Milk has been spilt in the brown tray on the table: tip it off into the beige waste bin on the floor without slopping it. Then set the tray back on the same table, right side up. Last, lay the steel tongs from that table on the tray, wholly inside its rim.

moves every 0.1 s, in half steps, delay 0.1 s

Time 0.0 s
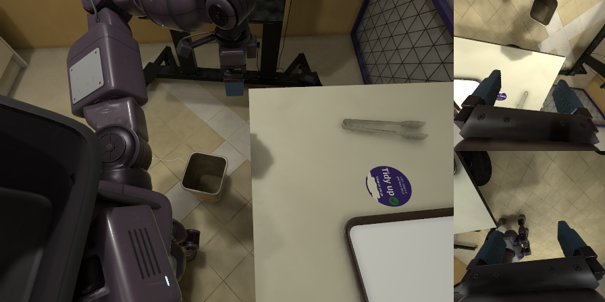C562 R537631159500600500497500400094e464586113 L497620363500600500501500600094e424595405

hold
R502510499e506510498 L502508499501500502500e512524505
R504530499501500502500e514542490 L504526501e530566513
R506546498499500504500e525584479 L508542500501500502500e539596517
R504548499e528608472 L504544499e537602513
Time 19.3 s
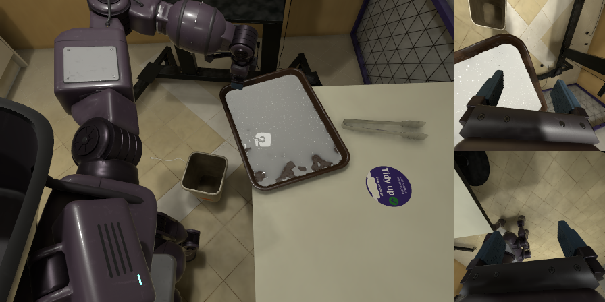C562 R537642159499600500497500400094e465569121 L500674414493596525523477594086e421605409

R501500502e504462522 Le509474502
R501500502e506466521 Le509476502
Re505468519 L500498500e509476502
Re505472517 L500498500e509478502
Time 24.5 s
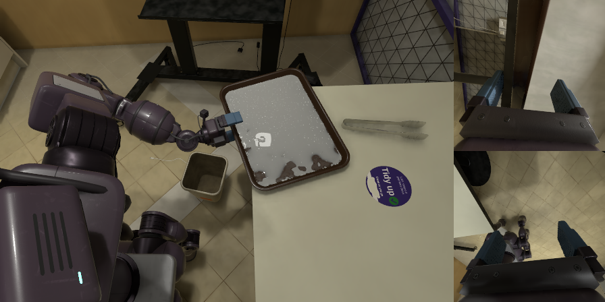C562 R537642159500600501497501400094e468552132 L500688372596500528500400500086e381652385

hold
hold
hold
hold
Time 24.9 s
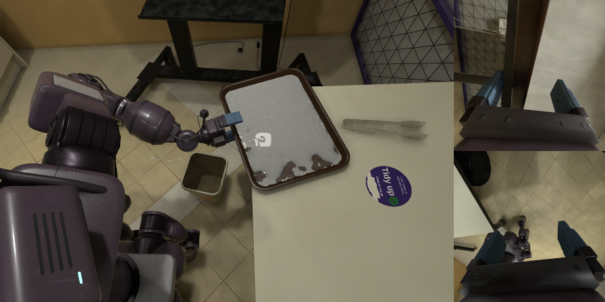C562 R537642159500600501497501400094e468552132 L500688372596500528500400500086e381652385

L502504501500500500482
L507508502500500500467
L511512503
L514514505500500500460e515510502
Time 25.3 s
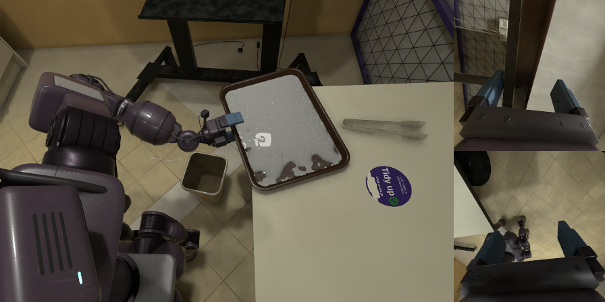C562 R537642160500600501497501400094e468552132 L501689372596500528500400500086e382653385

L511512503500500500460e518508504
L509508502500500500470
L504506501
hold
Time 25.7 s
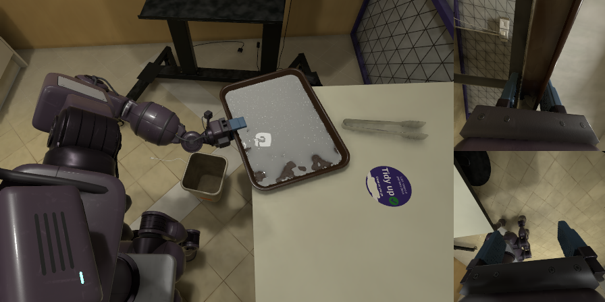C562 R537642159500600501497501400094e468552132 L503692373596500528500400500038e384654385

hold
L500500500500500500462
hold
hold
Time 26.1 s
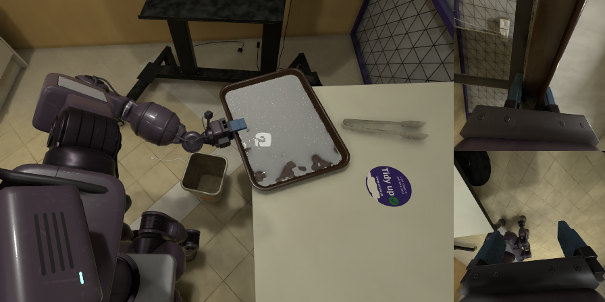C562 R537642159500600501497501400094e468552132 L503692373596500528500400500022e385655385

hold
L500496500
L500494500
L500492500
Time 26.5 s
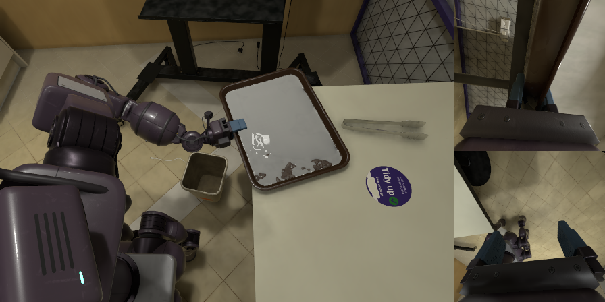C562 R537642160500600501497501400094e468552131 L503692373596501528501400501022e385654386

L500488500
L500484500503500495500
L500484500
L500486500
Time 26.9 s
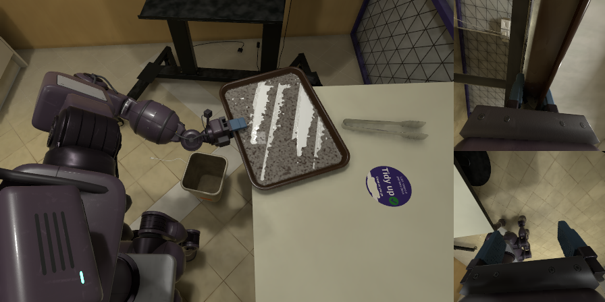C562 R537642160500600501497501400094e468552131 L503690373596502528502400500022e384653386

L502490499500500494500
L502494499500500492500
hold
hold
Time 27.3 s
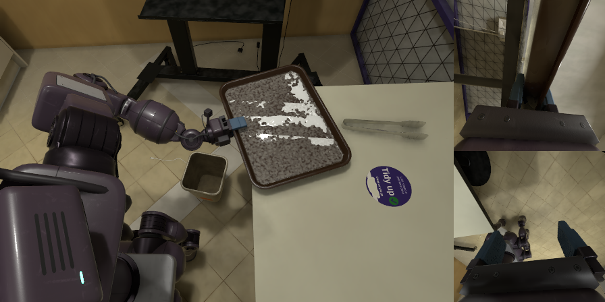C562 R537642160500600501497501400094e468552131 L503689373596500528500400500022e384653386

L499496498
hold
hold
L499496498500500494500
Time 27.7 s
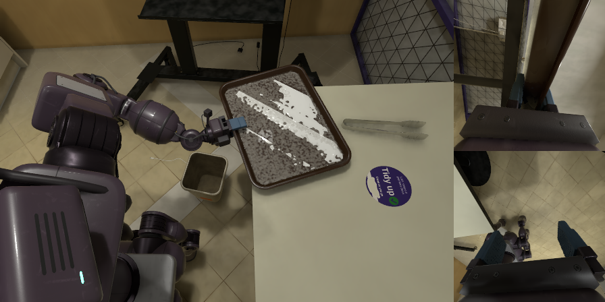C562 R537642160500600501497501400094e468552131 L503689373596500528500400500022e384653386

hold
hold
hold
hold
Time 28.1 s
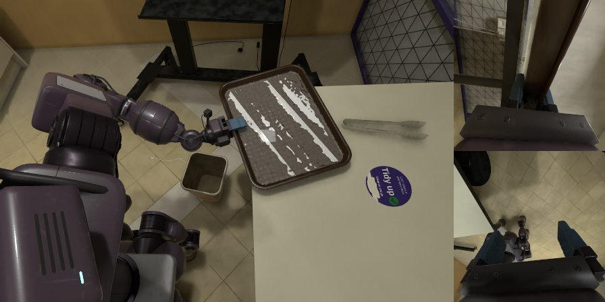C562 R537642160500600501497501400094e468552132 L503689372596500528500400500022e384654386

hold
hold
hold
hold
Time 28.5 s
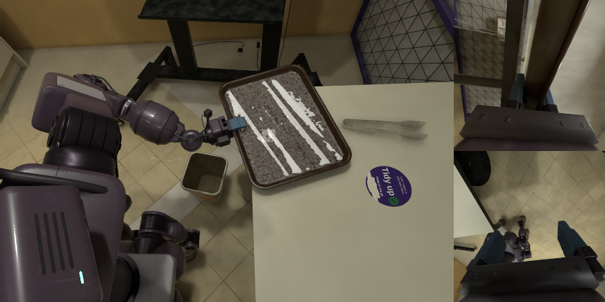C562 R537642160500600501497501400094e468552132 L503689372596499528499400500022e384654386

hold
hold
hold
hold
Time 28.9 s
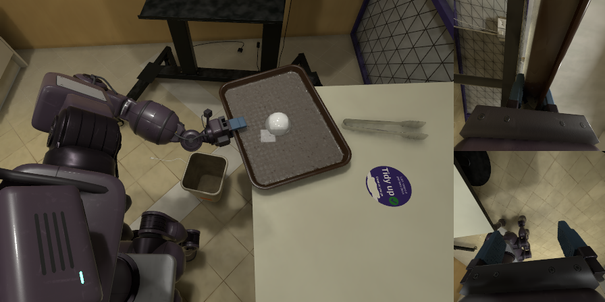C562 R537642160500600501497501400094e468552132 L503689372596500528500400500022e384654386

hold
hold
hold
hold
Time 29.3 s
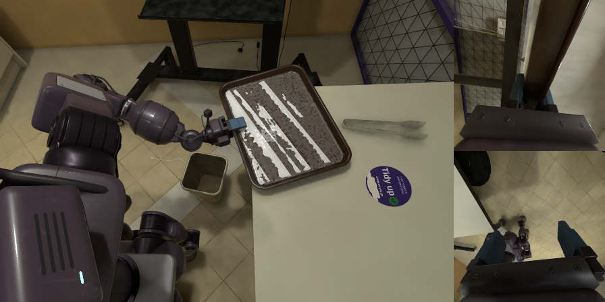C562 R537642160500600501497501400094e468552132 L503689372596499528499400500022e384654386

hold
hold
hold
hold
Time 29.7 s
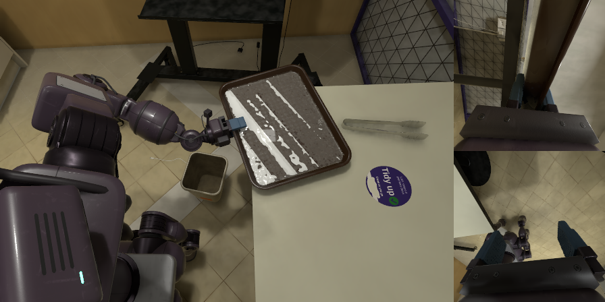C562 R537642160500600501497501400094e468552132 L503689372596500528500400500022e384654386

hold
hold
hold
hold
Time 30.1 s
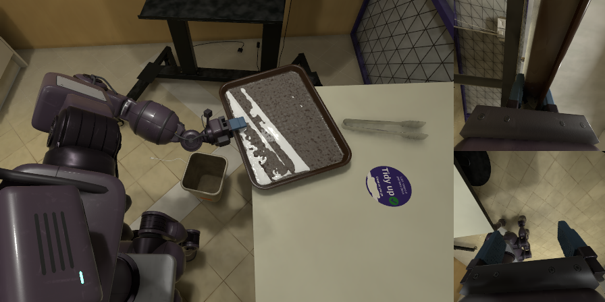C562 R537642160500600501497501400094e468552132 L503689372596499528499400500022e384654386

hold
hold
hold
hold
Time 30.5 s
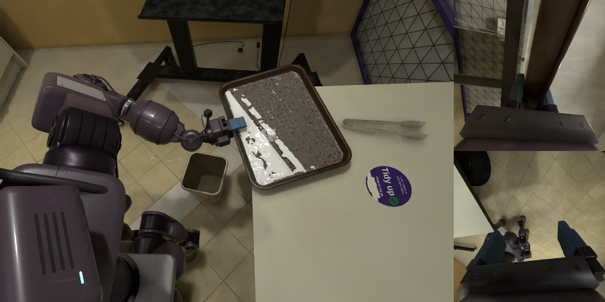C562 R537642160500600501497501400094e468552132 L503689372596499528499400500022e384654386

hold
hold
hold
hold
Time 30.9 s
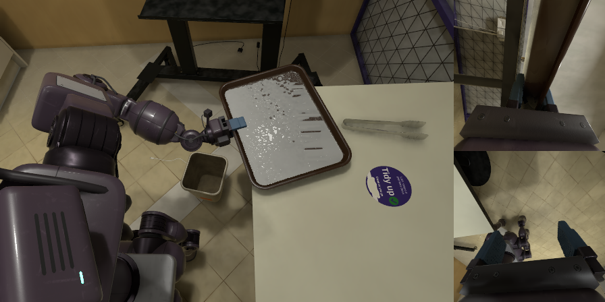C562 R537642160500600501497501400094e468552132 L503689372596499528499400500022e384654386

hold
hold
hold
hold
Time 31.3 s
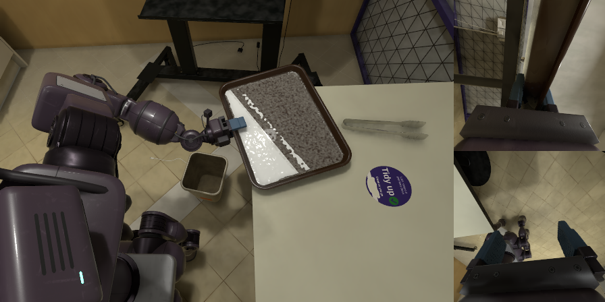C562 R537642160500600501497501400094e468552132 L503689372596499528499400500022e384654386

hold
hold
hold
hold
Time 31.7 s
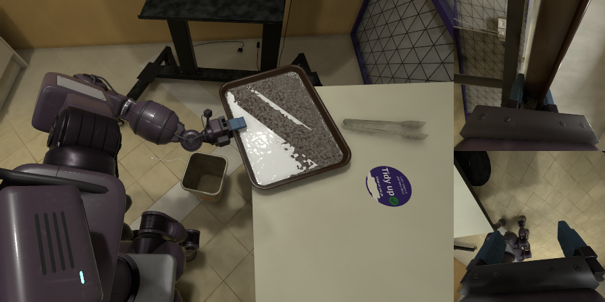C562 R537642160500600501497501400094e468552132 L503689372596499528499400500022e384654386

hold
hold
hold
hold
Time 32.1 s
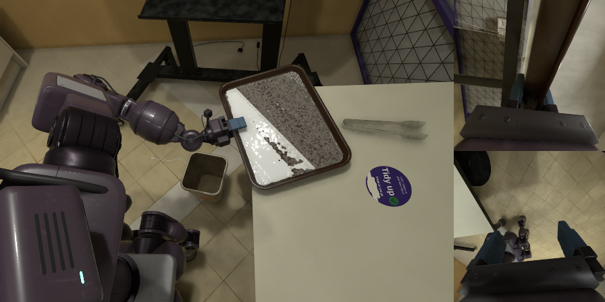C562 R537642160500600501497501400094e468552132 L503689372596499528499400500022e384654386

hold
hold
hold
hold
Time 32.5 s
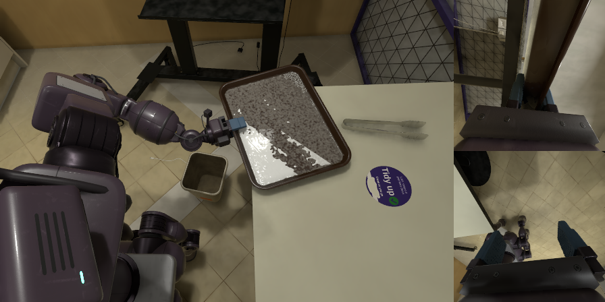C562 R537642160500600501497501400094e468552132 L503689372596499528499400500022e384654386

hold
hold
hold
hold
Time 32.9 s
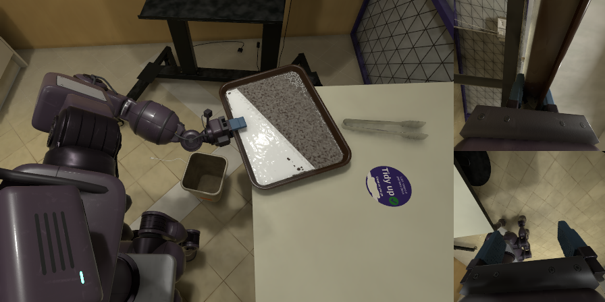C562 R537642160500600501497501400094e468552132 L503689372596499528499400500022e384654386

hold
hold
hold
hold
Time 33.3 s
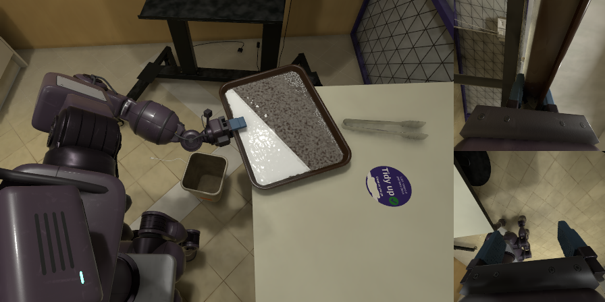C562 R537642160500600501497501400094e468552132 L503689372596499528499400500022e384654386

hold
hold
hold
hold
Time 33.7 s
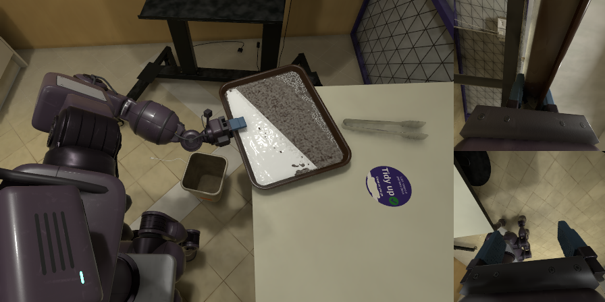C562 R537642160500600501497501400094e468552132 L503689372596499528499400500022e384654386

hold
hold
L500492500
L498486501
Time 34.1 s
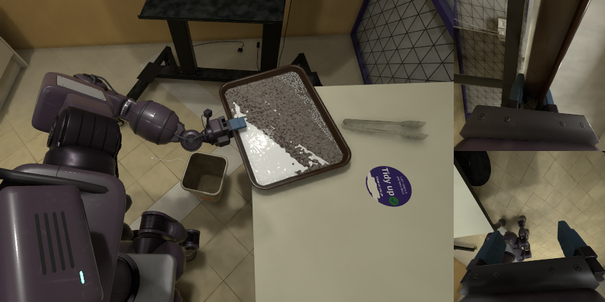C562 R537642160500600501497501400094e468552132 L503689372596499528499400500022e384654386

L492482500501498496500
L484480502501496496500
L476480502499494496500
L468480504499494496500
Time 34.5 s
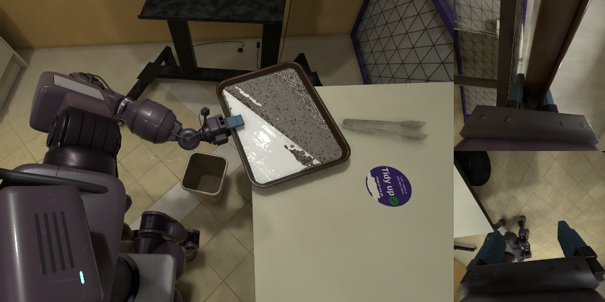C562 R537642160500600501497501400094e468552132 L501685373595499530499400500022e382652386

L460480506501492496500e469478494
L454480506501490496500e464476491
L448482507499490496500e456476483
L444484508499488496500
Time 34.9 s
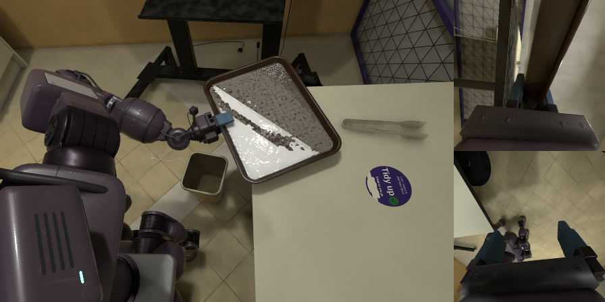C562 R537642160500600501497501400094e468552132 L491682374593499536499400500022e375647384

L442484509501486496500
L442488509501486496500
L442488509501488496500
L442488509499488496500e459468478
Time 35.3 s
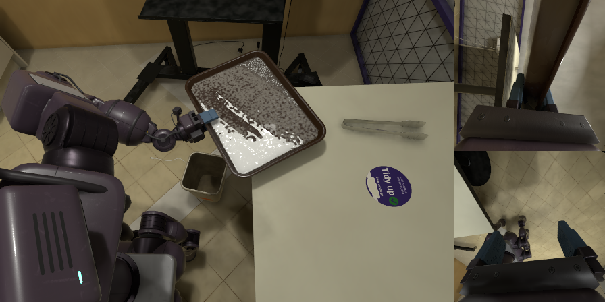C562 R537642160500600501497501400094e468552132 L479679376589499546499400500022e364642378

L442488509499488496500
L443490511501488498500
L443490511501486498500
L443492511501486496500
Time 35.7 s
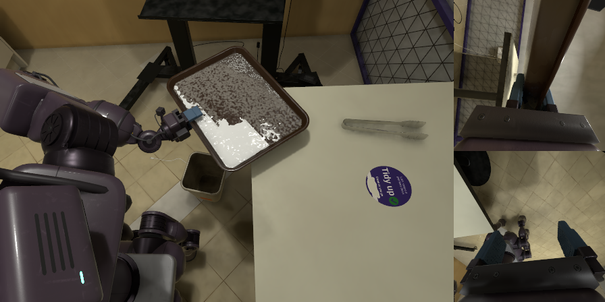C562 R537642160500600501497501400094e468552132 L466677379584499554499400500022e355634373

L443492511501488496500
L445494510501488496500e471468477
L445494510501486496500e473470476
L445496510501486498500e474474472
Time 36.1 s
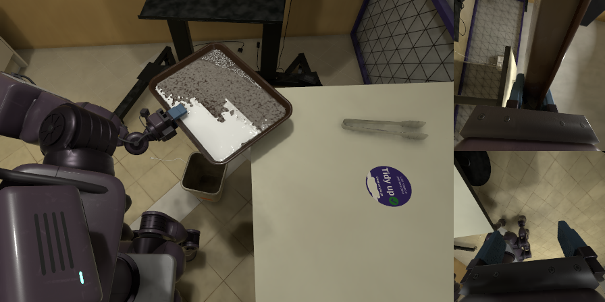C562 R537642160500600501497501400094e468552132 L453676381578499562499400500022e348628366

L445500512501486498500e471476468
L445502512501486498500
L445506512501486496500
L447508512501488496500
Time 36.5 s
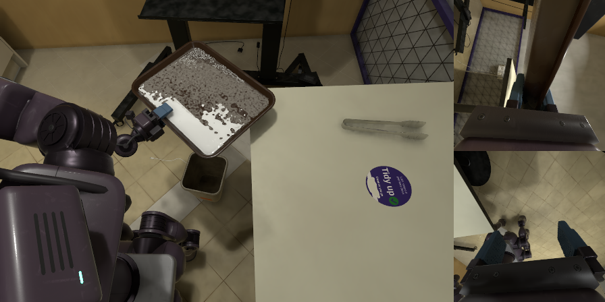C562 R537642160500600501497501400094e468552132 L441677383571500570499400500022e342622359

L449510511501486498500
L450514513501486498500
L450518513503486497500
L452524513503486497500e491504482
